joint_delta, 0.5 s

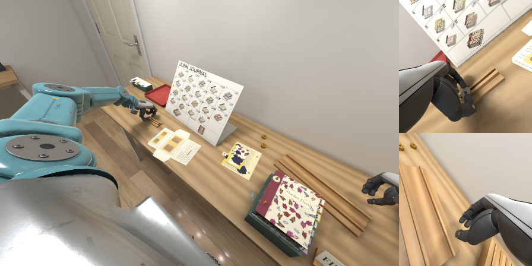R joints 97 47 -108 87 65 -39 41, 613 -252 89, 0 0 -100, 97 24 0, 16, tips 15 31 124, 21 62 126, 4 63 125. L joints 56 78 -80 50 138 -32 -53, 437 681 14, 0 0 -100, -100 -6 0, 8, tips 18 -30 106, 18 -62 107, 6 -44 68. Torso joints 292. Base. Head 40 46. Camera 136 52 548, 53 45 -72, 64 -76 0

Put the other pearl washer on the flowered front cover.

R500501500501500500500499t500500500m500500500 L509511498515484499517497t500498499i500504499m500499496
